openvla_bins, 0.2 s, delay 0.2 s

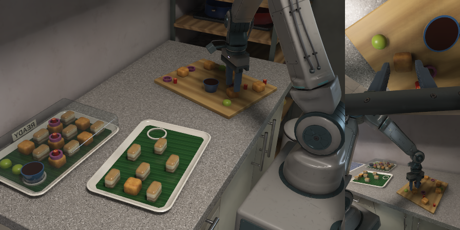R 206 -103 1327, 1 85 53, -35 -50 80, 46. Camera 682, 0 -85 -53

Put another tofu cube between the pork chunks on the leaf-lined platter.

128 133 131 128 128 128 92
